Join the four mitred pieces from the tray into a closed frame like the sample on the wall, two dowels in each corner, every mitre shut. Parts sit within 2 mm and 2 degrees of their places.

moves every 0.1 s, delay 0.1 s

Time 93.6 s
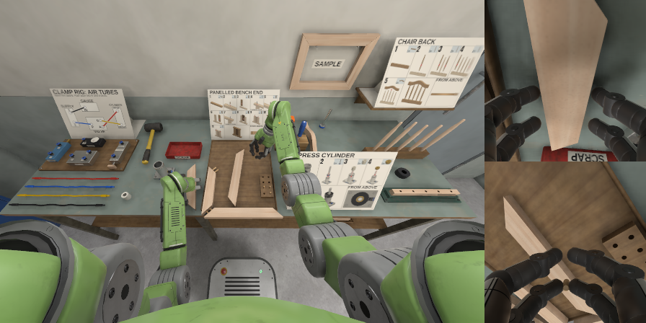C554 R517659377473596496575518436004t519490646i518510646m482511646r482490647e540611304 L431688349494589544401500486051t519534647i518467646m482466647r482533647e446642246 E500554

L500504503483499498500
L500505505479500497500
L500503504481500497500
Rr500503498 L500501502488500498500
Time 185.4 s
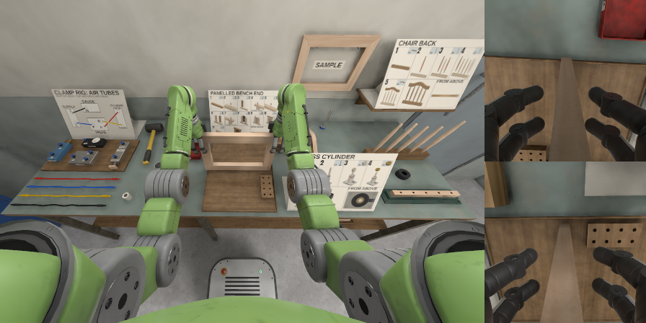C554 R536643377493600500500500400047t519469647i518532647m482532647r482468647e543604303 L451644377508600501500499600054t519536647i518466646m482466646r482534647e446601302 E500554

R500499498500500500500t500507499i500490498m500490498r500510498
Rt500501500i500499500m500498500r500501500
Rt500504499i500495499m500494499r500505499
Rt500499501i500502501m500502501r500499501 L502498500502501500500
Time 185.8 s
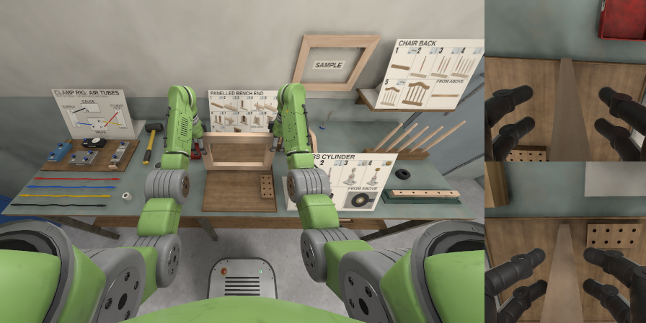C554 R536643377493600500500500400038t519473646i518527646m482527646r482473646e543604303 L451644377508600501500499600065t519541647i518460646m482460646r482540647e446601302 E500554

L511492502512501500500
Rr500498501 L522485504523500500500
Rm500501500 L528482501530500500500
L529482498531501500500
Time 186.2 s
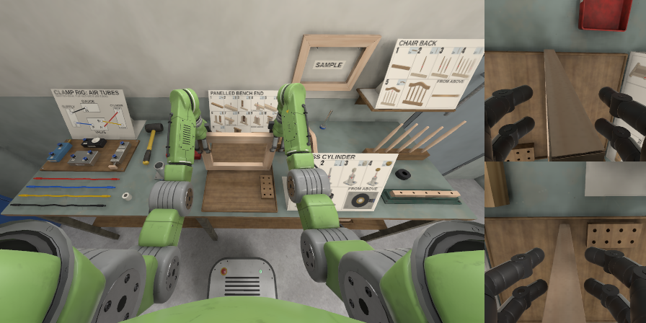C554 R536643377493600500500500400040t519472647i518528646m482528647r482472647e543604302 L457640379508597522501477597066t519541647i518459646m482459646r482541646e448607295 E500554

L528486496531501500500
L528488496531501500500
R500500500 L528492494531501500500
L528494493531501500500
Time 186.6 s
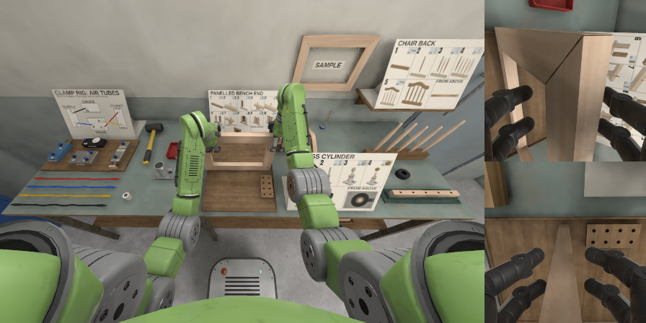C554 R536643377493600500500500400040t519472647i518528647m482528647r482472647e543604303 L469633380508578562502437578066t519541647i518459646m482459646r482541646e452623278 E500554

L527496492531500500500
L527498492532500500500
L528500493532501499500
L528502494532501500500
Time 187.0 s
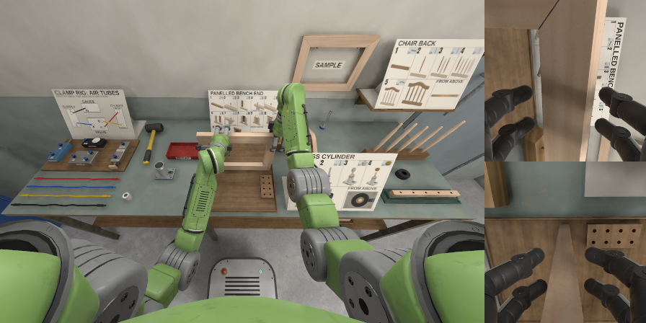C553 R536643377493600500500500400040t519472647i518528647m482528647r482472647e543604304 L481631377509539592502408539066t519541647i518459646m482459646r482541646e450638254 E500554

L526504495531501500500
L526505497530502500500
L520504497520502500500
hold
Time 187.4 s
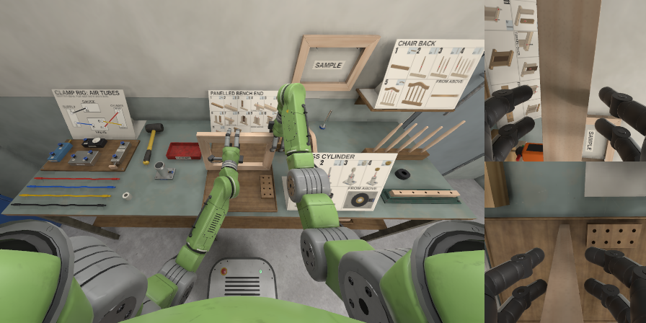C554 R536643377493600500500500400040t519472647i518528647m482528647r482472647e543604304 L491631376510504599501400504066t519541647i518459646m482459646r482541646e448643248 E500554

L502500499
hold
hold
hold
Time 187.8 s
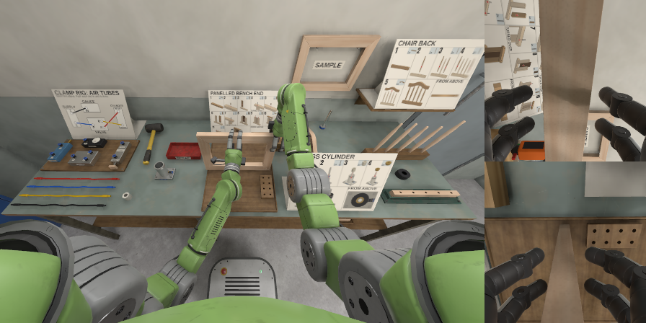C554 R536643377493600500500500400040t519472647i518528647m482528647r482472647e543604303 L492631376511500599501400500066t519541647i518459646m482459646r482541646e448644247 E500554

hold
R499499499
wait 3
R500499498 Lt500495500i500505500m500505500r500495500
hold
Lt500495500i500505500m500505500r500495500
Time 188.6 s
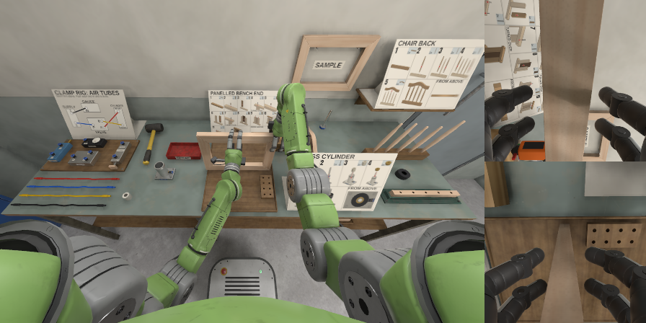C554 R536643377493600500500500400040t519472647i518528647m482528647r482472647e543604303 L492631376511500599501400500061t519539647i518461646m482461646r482539647e448644247 E500554

Lt500495500i500505500m500505500r500495500
Lt500495500i500505500m500505500r500495500
Lt500495500i500505500m500505500r500495500
Lt500495500i500505500m500505500r500495500
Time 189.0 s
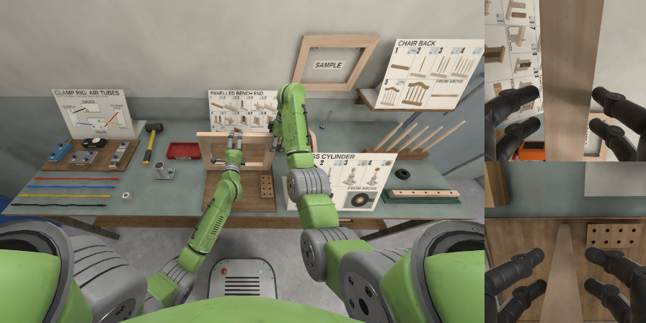C554 R536643377493600500500500400040t519472647i518528647m482528647r482472647e543604303 L492631376511500599501400500049t519533647i518467646m482467646r482533647e448644247 E500554

Lt500494500i500505500m500505500r500495500
Lt500498500i500505500m500505500r500495500
Lt500500499i500505500m500505500r500499500
Lt500493498i500507498m500507498r500492498
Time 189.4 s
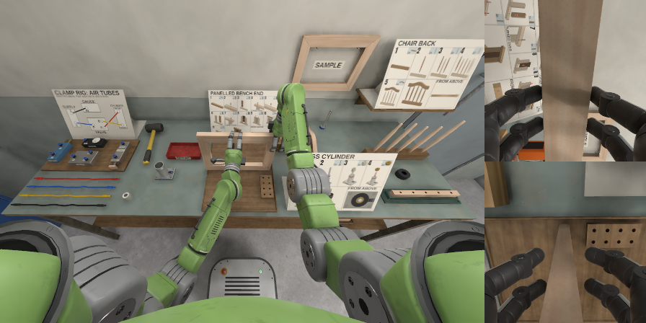C554 R536643377493600500500500400040t519472647i518528647m482528647r482472647e543604303 L492631376511500599502400500042t519530647i518472647m482472647r482529647e448644247 E500554

Lt500477493i500526491m500527491r500472490
Lt500465485i500542478m500543478r500455477
Lt500462481i500548472m500548472r500450471
Lr500452472
Lt500464482m500548472
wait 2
R504482499503500500500t500495500i500505500m500505500r500495500e502487496 Le500500502
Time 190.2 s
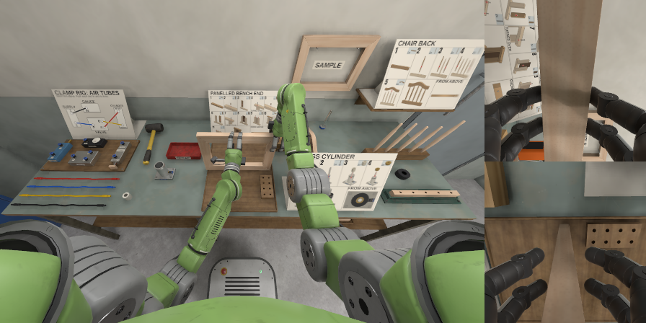C554 R536643377493600500500500400040t519472647i518528647m482528647r482472647e543604304 L492631376511500599502400500037t519526646i518474646m482473646r482526646e448644247 E500554

R507465498506500500500e503478492 L498499499e500501501
R509456497508500500500e502486495 L489490500498501500500e499496499
R510457496508500500500r500498500e504482493 L478480500495501500500e499497499
R509457496509500500500 L468478494488500500500
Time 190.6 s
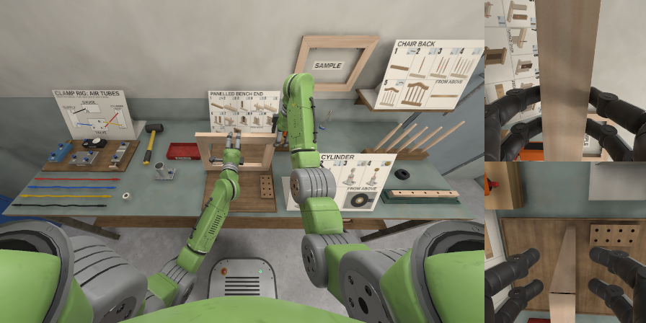C554 R539630377493599509499509400049t519467647i518532647m482532647r482468647e544600301 L489631376511503599502400503037t519526646i518473646m482473646r482525645e447645247 E500554

R508459492510500499500 L465484484480500500500
R509461483514500499500 L470495475476500500500
R509463475517500500500 L479501471476500500500t500466484r500454474
R510468470519500500500 L487512469475500501500
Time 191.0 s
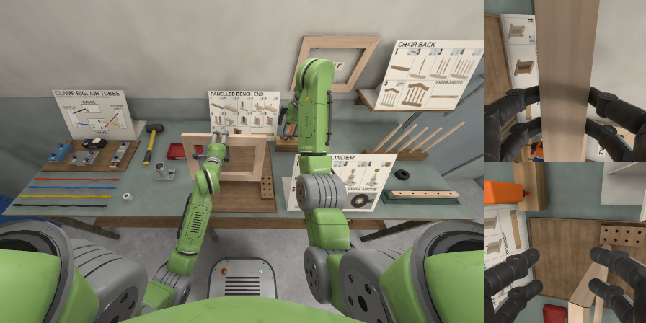C554 R543614373494596527500527404049t519467647i518533647m482533647r482467647e546595293 L476628369511531594502405531037t519525645i518472646m482472646r482525645e447642244 E500554

R509472470519500500500 L493519471475499501500
R505483480512500500500 L496528484476499500500
L498535500477499500500
R500501501 L498539517477499501500
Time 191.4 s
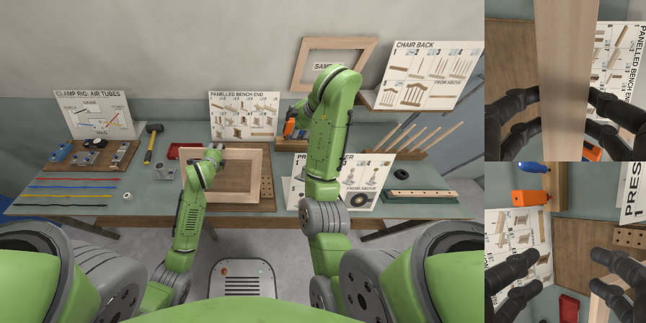C553 R545603365495588548500548412049t519467647i518533647m482533647r482467647e546604282 L473639361511561579503421561037t519525645i518472646m482472646r482525645e447639247 E500554

L498540526477499501500i500550470m500550471r500454475
L499540531476499500500
L499543531476499500500
L499543529476499500500t500465483i500549472r500453473
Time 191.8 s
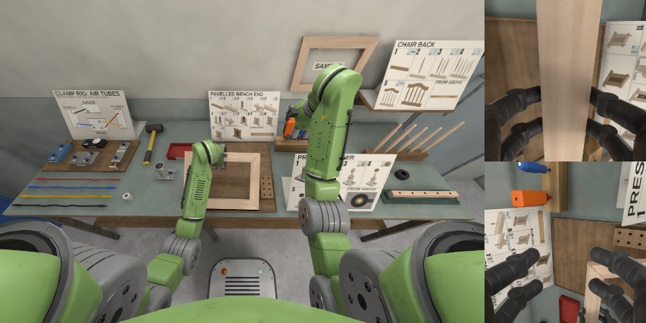C554 R545604364495588547500547412049t519467647i518533647m482533647r482467647e547603280 L473657371509584553504446584037t519526646i518473646m482473646r482526646e451636265 E500554

L499545526476499501500
L498546521476499501500
L498544517478499501500
L498536511483499500500
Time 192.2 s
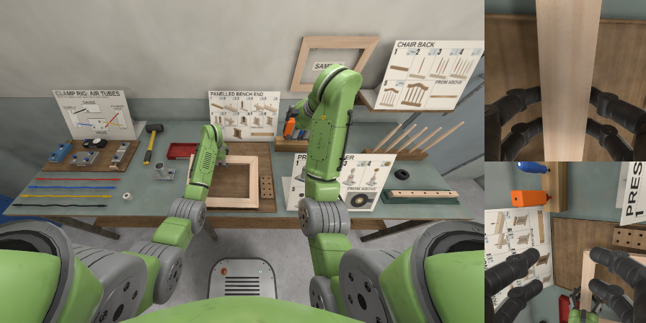C554 R545604364495588547500547412049t519467647i518533647m482533647r482467647e547603280 L472677382508598520503480598037t519526646i518473646m482473646r482526646e454626290 E500554

L499527506488499500500
L499519502492499500500
L499511501494499501500
L499505499
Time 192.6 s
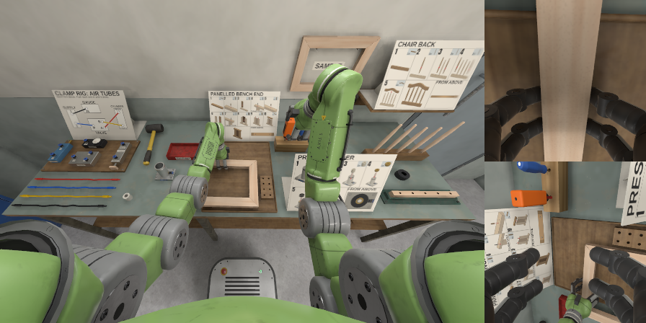C554 R545604364495588547500547412049t519467647i518533647m482533647r482467647e547603280 L472689384507600501503498600037t519526646i518473646m482473646r482526646e456617305 E500554

L500500499500500500500
hold
hold
Lt500473489i500539481m500539481r500462482
Lt500490497i500515496m500515496r500486496
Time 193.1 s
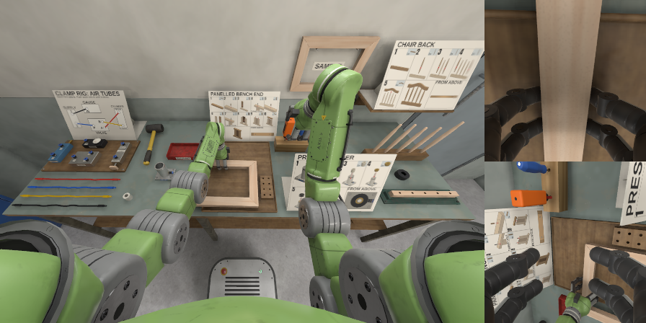C554 R545604364495588547500547412049t519467647i518533647m482533647r482467647e547603280 L472690384507600500503500600038t519527646i518473646m482472646r482527646e456614309 E500554

Lt500501500i500500501m500500501r500500501
Lt500501500i500499500m500499500r500501500
L500498498t500501500i500499500m500499500r500501500
L500497498t500501500i500499500m500499500r500501500
L500491499t500505500i500495500m500495500r500505500
L500483498t500513500i500488500m500488500r500513500
L500473495t500511500r500511500
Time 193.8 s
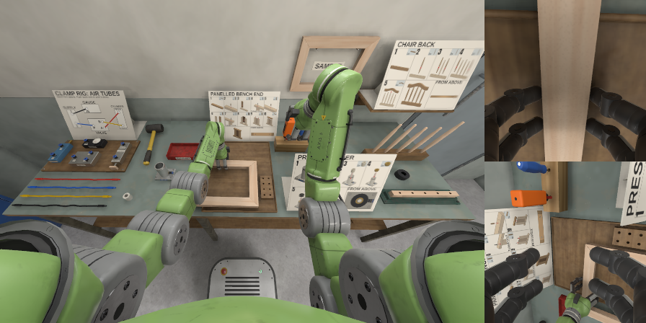C554 R545604364495588547500547412049t519467647i518533647m482533647r482467647e547603280 L472687384507600500502500600048t519532646i518468646m482468647r482531647e456614307 E500554

L500467490501500500500t500506500i500493500m500493500
L502468475503500500500
L505474459505500500500
L507478448506500500500
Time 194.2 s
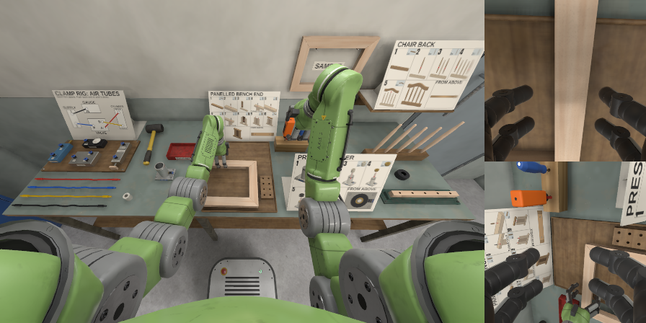C554 R545604364495588547500547412049t519467647i518533647m482533647r482467647e547603280 L472676380507600503502497600065t519541646i518459646m482459647r482541647e455617301 E500554

L507479447507500500500
L506480447506500500500
L507480448506500500500
L507480449506500500500
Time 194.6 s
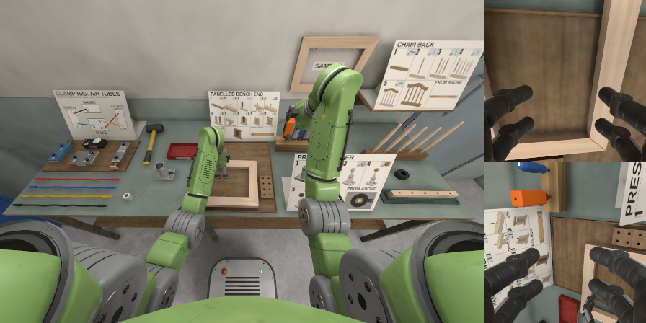C553 R545604364494588547500547412049t519467647i518533647m482533647r482467647e547603281 L475667359507599514502485599065t519541646i518459646m482459647r482541647e454627278 E500554

L507481448506500500500
L506480448506500500500
L506481451505501500500
L504488468503501500500
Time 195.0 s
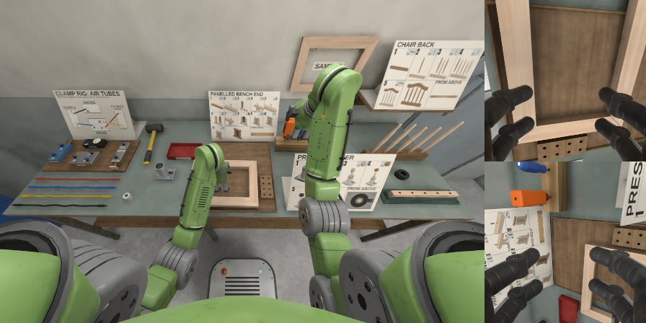C554 R545604365494588547500547412049t519467647i518533647m482533647r482467647e547603281 L477658338508596525502475597065t519541646i518459646m482459647r482541647e450631256 E500554

hold
hold
hold
L500500499
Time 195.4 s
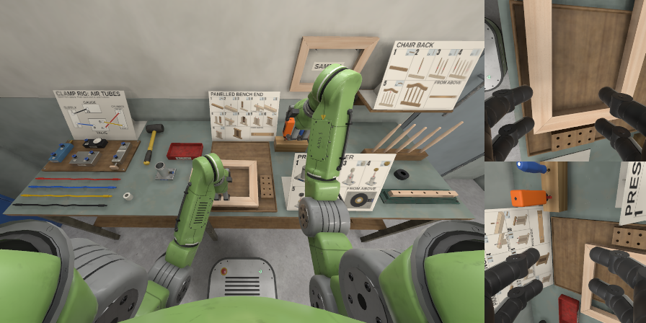C553 R545604365495588547500547412049t519467647i518533647m482533647r482467647e547603282 L478655331508596528502472596065t519541646i518459646m482459647r482541647e448631250 E500554

hold
L500499496
hold
hold
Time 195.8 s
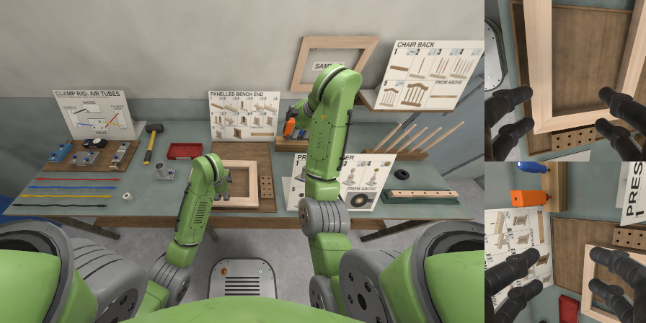C553 R545604365495588547500547412049t519467647i518533647m482533647r482467647e547603281 L478655330508596528502472596065t519541646i518459646m482459647r482541647e448631249 E500554

L500500499
hold
hold
hold
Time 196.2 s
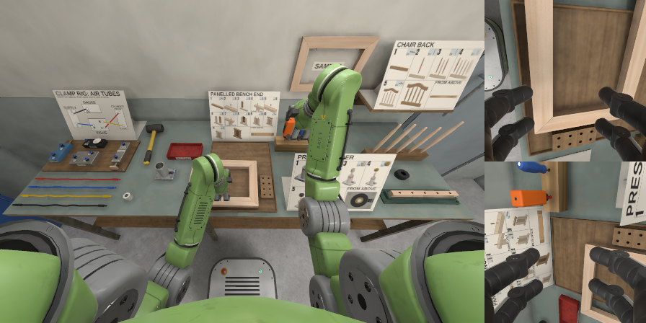C553 R545604365495588547500547412049t519467647i518533647m482533647r482467647e547603281 L478655330508596528502472596065t519541646i518459646m482459647r482541647e448631249 E500554

hold
hold
hold
hold
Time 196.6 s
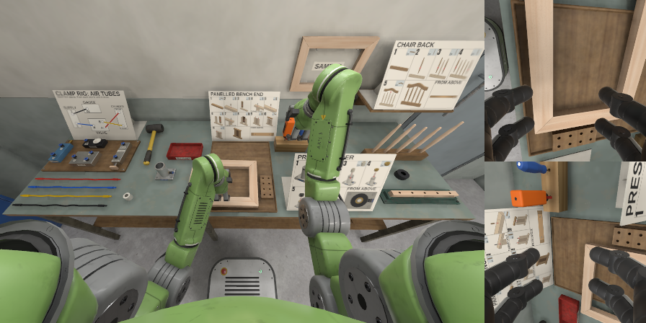C553 R545604365495588547500547412049t519467647i518533647m482533647r482467647e547603281 L478655330508596528502472596065t519541646i518459646m482459647r482541647e448631249 E500554

hold
hold
hold
hold
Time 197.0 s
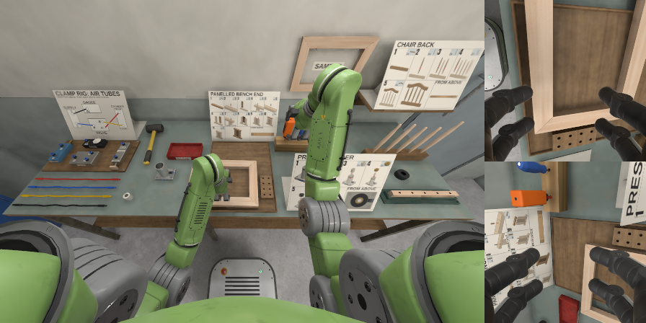C553 R545604365495588547500547412049t519467647i518533647m482533647r482467647e547603281 L478655330508596528502472596065t519541646i518459646m482459647r482541647e448631249 E500554

hold
hold
hold
hold
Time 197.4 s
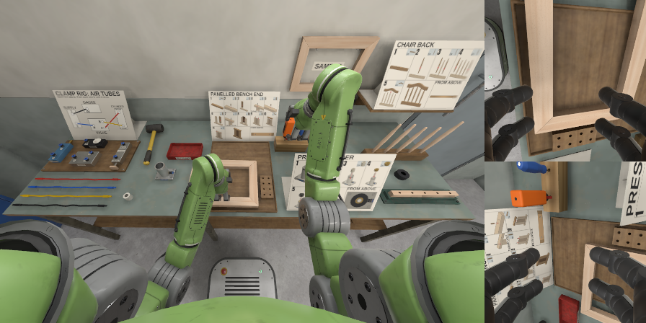C553 R545604365495588547500547412049t519467647i518533647m482533647r482467647e547603281 L478655330508596528502472596065t519541646i518459646m482459647r482541647e448631249 E500554

done
